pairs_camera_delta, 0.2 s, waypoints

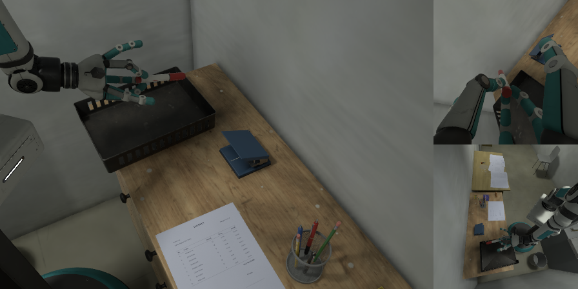R -185 -160 929, 90 -2 44, -36 52 77, 11, tips 0 -15 146, 89 -28 145, 8 10 146, -8 10 146, -89 -29 145. Camera 1629, 0 -66 -75

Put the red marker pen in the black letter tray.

position x=-22 y=-7 z=+25 rotation rx=-3.6 ry=-5.1 rz=-7.4 grip=-11 thumb thumb_x=+0 thumb_y=+15 thumb_z=-9 index index_x=+0 index_y=+0 index_z=+0 middle middle_x=-7 middle_y=-11 middle_z=-7 ring ring_x=+7 ring_y=-11 ring_z=-7 little little_x=+0 little_y=+0 little_z=+0
